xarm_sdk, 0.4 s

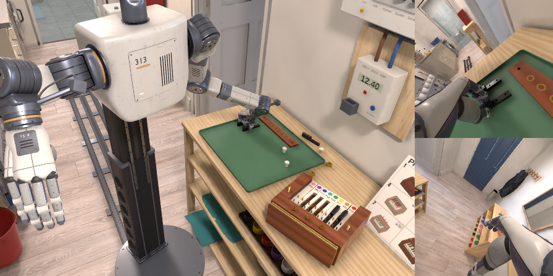R 390 -410 577, 0 0 -100, 94 -34 0, 96, tips 15 -12 123, 21 106 124, 4 106 125, -13 107 122, -28 104 102. L -16 615 27, -3 1 -100, 97 -25 -3, 10, tips 15 -34 125, 24 -59 126, 6 -59 126, -10 -40 66, -21 -39 59. Base. Camera 905 -492 1056, -59 53 -61, 66 75 0
right.set_servo_cartesian([390.4, -410.5, 577.0, -180.0, 0.0, 70.1])
right.set_gripper_position(850)
right.move_thumb(15.0, -12.1, 123.1)
right.move_index(21.1, 105.7, 124.2)
right.move_middle(4.0, 106.3, 125.3)
right.move_ring(-12.5, 106.7, 121.6)
right.move_little(-28.1, 104.4, 102.2)
left.set_servo_cartesian([-15.8, 615.1, 27.4, -178.2, 0.1, 75.8])
left.set_gripper_position(86)
left.move_thumb(15.2, -34.3, 125.4)
left.move_index(23.8, -59.0, 125.8)
left.move_middle(6.3, -58.9, 126.2)
left.move_ring(-9.8, -40.4, 65.8)
left.move_little(-21.5, -39.2, 59.1)
base.move(0.0, 0.0, 0.0)

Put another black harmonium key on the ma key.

right.set_servo_cartesian([390.4, -410.3, 577.1, -180.0, 0.0, 70.1])
right.move_thumb(14.9, -12.0, 123.1)
left.set_servo_cartesian([-15.8, 615.1, 30.0, -178.3, 0.2, 75.8])
left.set_gripper_position(0)
left.move_thumb(17.2, -52.8, 118.1)
left.move_index(22.6, -51.2, 122.7)
left.move_middle(5.4, -50.1, 121.9)
left.move_ring(-9.7, -40.5, 61.7)
left.move_little(-20.5, -39.2, 56.1)
